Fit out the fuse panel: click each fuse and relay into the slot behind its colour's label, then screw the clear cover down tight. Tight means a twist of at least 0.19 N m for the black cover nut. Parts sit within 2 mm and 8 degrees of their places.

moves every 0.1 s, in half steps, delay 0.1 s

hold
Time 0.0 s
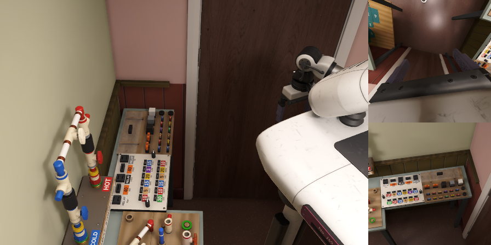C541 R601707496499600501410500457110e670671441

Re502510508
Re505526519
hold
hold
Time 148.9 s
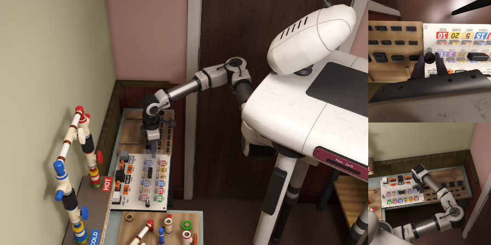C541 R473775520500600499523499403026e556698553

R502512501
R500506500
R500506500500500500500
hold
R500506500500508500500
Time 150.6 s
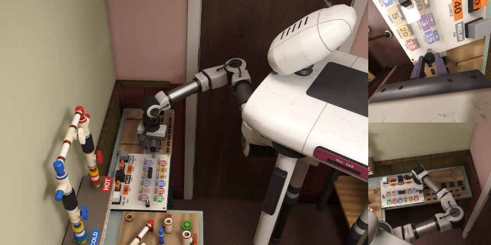C541 R473776520499600500403499526026e556699553

R500506500498618499500e502508501
R498506499498618499500
R498506499498620499500
R498506499498620499500
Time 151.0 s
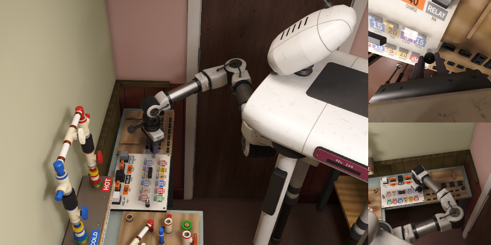C541 R473776520499600500454500589026e556699553

R498506499498618499500
R500506500498618499500
R500506500498620499500e503510502
R499506502497620501500
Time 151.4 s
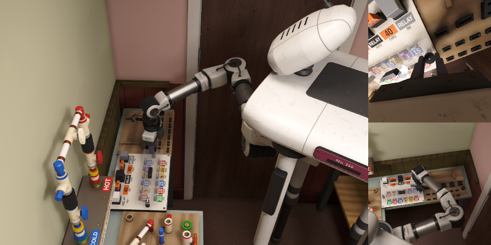C541 R473776520500600500535500594026e556698553

R497506501497620501500
R497506501497618501500
R499506502499618502500
R499506502499620502500
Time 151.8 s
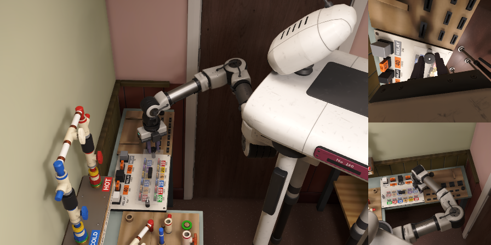C541 R473776520500600500593500537026e555699553

R499506502499620502500
R499506502500620500500
R499504502500618500500
R499504502500610500500e502508501
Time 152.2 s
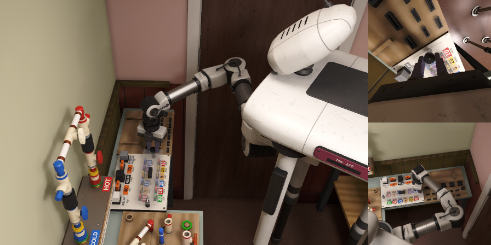C541 R473776520500600500590500456026e555698553

R499504502500572500500
hold
hold
hold
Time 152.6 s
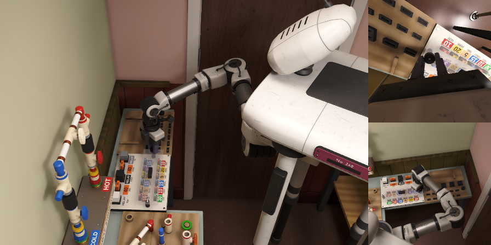C541 R473777520500600500565500424026e556699553

R500504500500502500510
hold
hold
hold
hold
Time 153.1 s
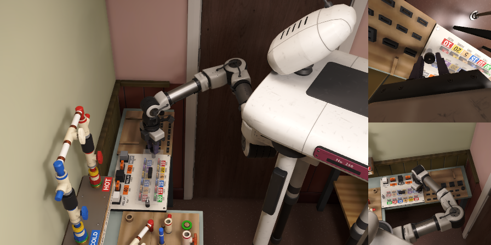C541 R473777520500600500564500423036e556699553

hold
R502500501500486500500
R501500503500460500500
R500500500500432500500
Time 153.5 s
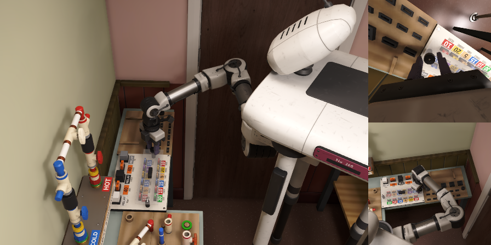C541 R473777520500600499569500428036e556699553

R500500500499406502500
R500500500499390502500
R500500500500384500500
R500500500502382501500
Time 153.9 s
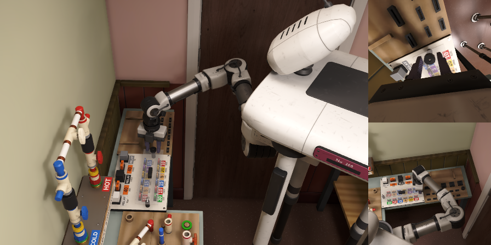C541 R473777520499600499599500487036e556699553

R500500500502382501500
R500500500500382500500
R500500500500382500500
R500502500500384500500
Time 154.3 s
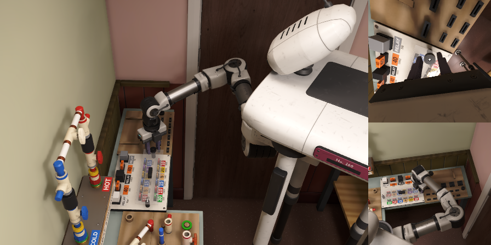C541 R473777520500600499576500565036e556699553

R500500500499384502500
R500500500500382500500
R500500500500382500500e503510502
R500500500500382500500
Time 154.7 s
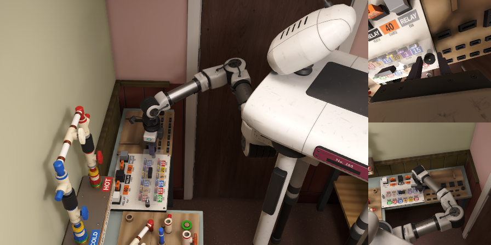C541 R473777520500600500502500600036e556699553

R500500500499384502500
R500500500500384500500
R500500500500382500500
R500500500500382500500
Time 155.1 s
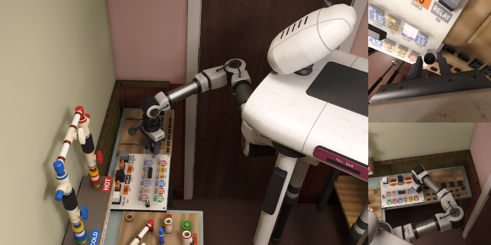C541 R473777520500600500428500569036e556700553

R500500500499384502500
R500500500500384500500
R500500500500382500500
R500500500500382500500
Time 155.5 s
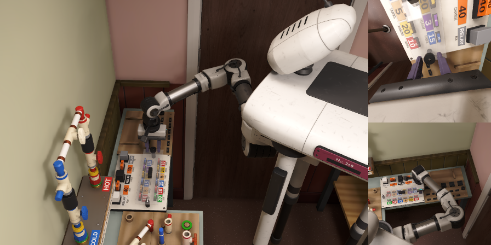C541 R473777520500600500400500493036e556700553

R500500500500382500500
R500500500500394500500
R500500500500414500500
R500500500500440500464
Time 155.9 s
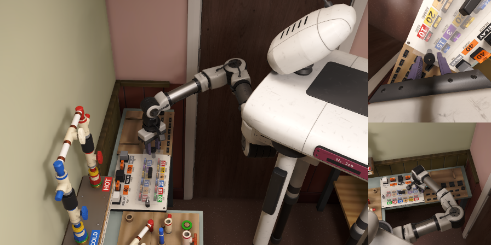C541 R473777520500600500434500425036e556699553

R500500500500464500500
R500500500500482500500
hold
hold
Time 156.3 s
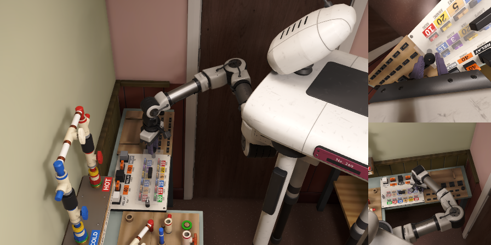C541 R473777520500600500454500411025e556699553

hold
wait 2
R500500500500528500500e502508501
R500500500500560500500
R500500500500590500500
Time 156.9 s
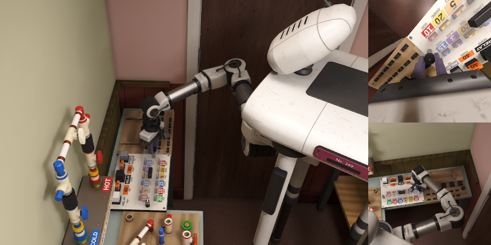C541 R473777520500600500443500418025e556700553

R500500500500606500500
R500500500500616500500
R500500500500618500500
R500500500500618500500
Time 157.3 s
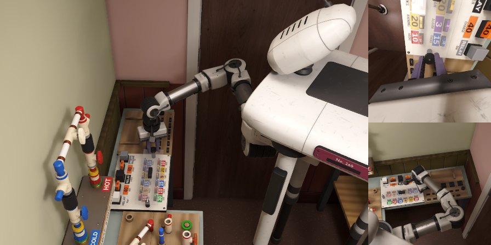C541 R473777520499600500402499479025e556700553

R500500500500616500500
R500500500500616500500e500506500
R500500500500618500500
R500500500498618499500
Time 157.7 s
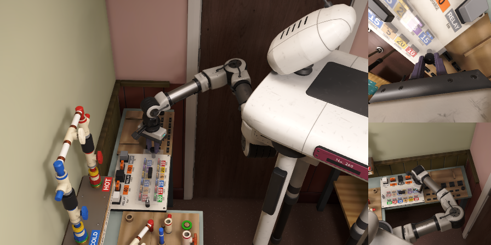C541 R473777520499600500419500558025e556700553

R500500500498618499500
R500500500498616499500
R500500500498616499500
R500500500498618499500
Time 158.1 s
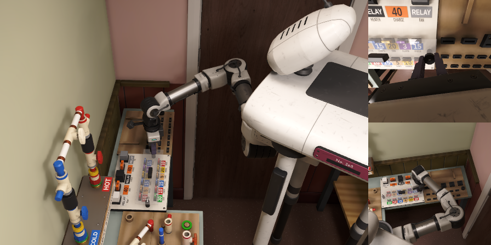C541 R473777520499600500488500599025e556699553

R500500500498618499500e502506501
R500500500498618499500
R500500500498618499500
R500500500498618499500
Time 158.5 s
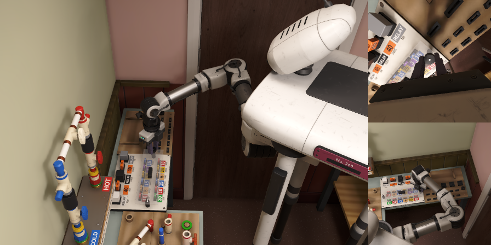C541 R473777520500600500566500575025e556700553

R500500500500616500500
R500500500500616500500
R500500500498618499500
R500500500500618500500e502508501
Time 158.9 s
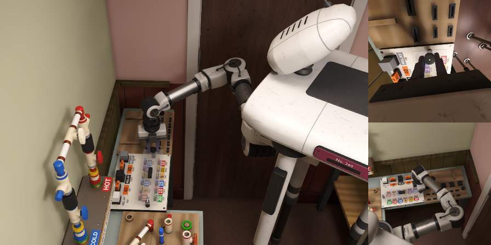C541 R473777520500600500600500502025e556699553

R500500500500614500500
R500500500499600502500
R500500500500580500500
R500500500500546500500
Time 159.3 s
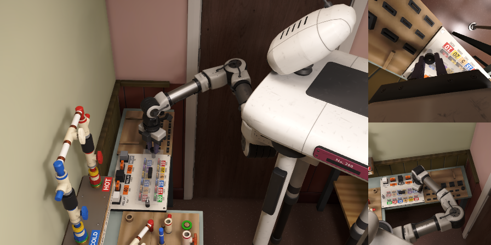C541 R473777520499600500574500433025e556700553

hold
hold
hold
R500498500500500500511
hold
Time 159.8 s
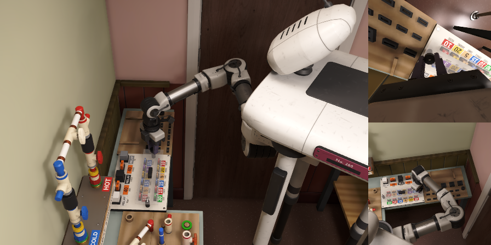C541 R473777520499600500564500423025e556699553

hold
R500500500
R500500500500486500500
R500502500500464500500
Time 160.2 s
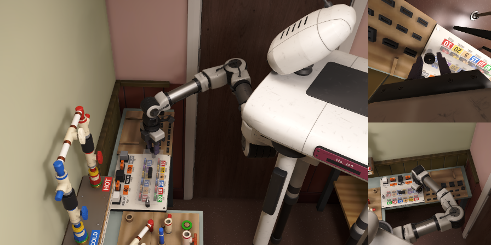C541 R473777520499600500565500424036e556699553

R500500500500434500500
R500500500500406500500
R500500500499390502500
R500500500499384502500
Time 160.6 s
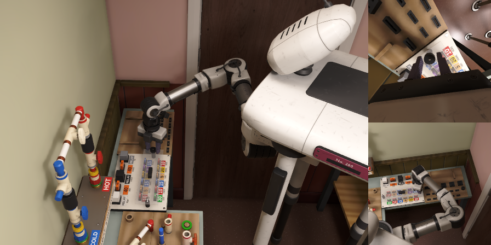C541 R473777520499600500594500467036e556699553

R500500500500382500500
R500500500500382500500
R500500500500384500500
R500500500500384500500
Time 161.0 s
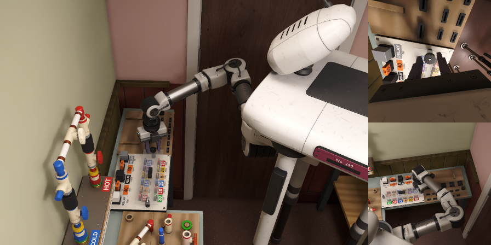C541 R473777520500600499588501547036e556699553

R500500500502382501500
R500500500500382500500
R500500500500382500500e502506501
R500500500499384502500
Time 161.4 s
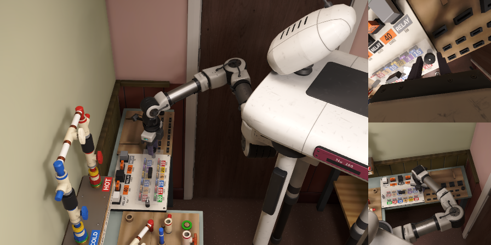C541 R473777520500600500524500597036e555699553

R500500500499384502500
R500500500500382500500
R500500500500382500500
R500500500500382500500
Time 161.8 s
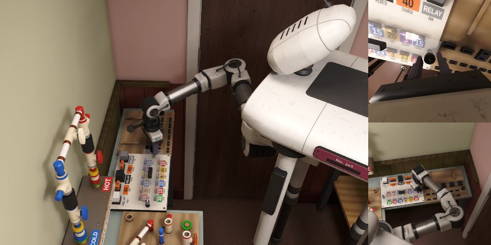C541 R473777520500600500444500583036e556700553

R499500502500384500500
R500500500500384500500
R500500500499382502500
R500500500499382502500
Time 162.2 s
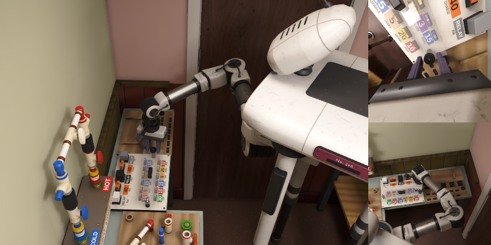C541 R473777520500600500401500515036e555699553

R500500500500382500500
R500500500500384500500
R500500500500384500500
R500500500500382500500e503510502
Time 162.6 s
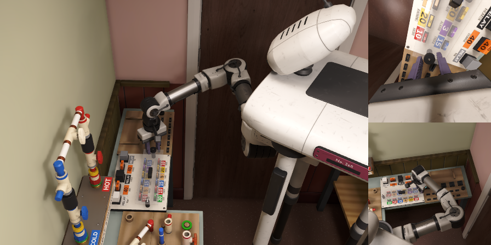C541 R473777520500600500422499437036e556699553

R500500500502394501500
R500500500500416500500
R500500500500442500464
R500500500500466500500
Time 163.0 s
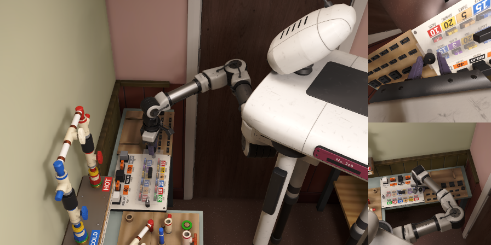C541 R473777520500600500480500402036e556700553

R500500500500484500500
R500500500500494500500
hold
hold
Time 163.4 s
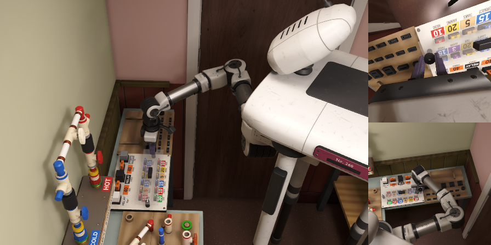C541 R473777520499600500491500400025e556700553

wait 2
R500500500500528500500
R500500500500558500500
R500500500500586500500
R500500500500604500500
